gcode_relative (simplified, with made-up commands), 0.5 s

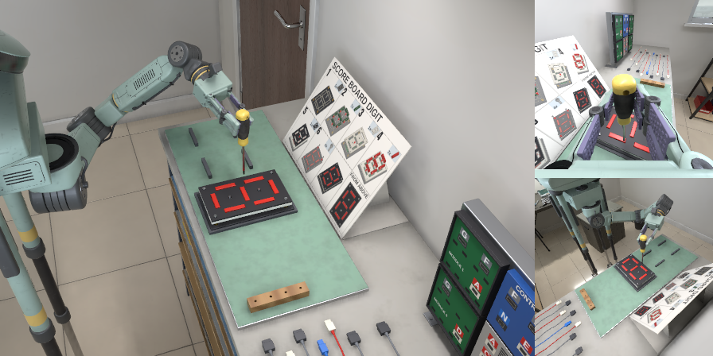R 678 44 237, 32 -89 -33, -94 -34 0, 33. Base. Camera 333 -1082 1115, 26 69 -67, 94 -34 0

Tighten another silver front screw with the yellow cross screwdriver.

G91 G1 X62.0 Y-3.3 Z-0.7 A-0.2 B-0.2 C27.4 S23.7
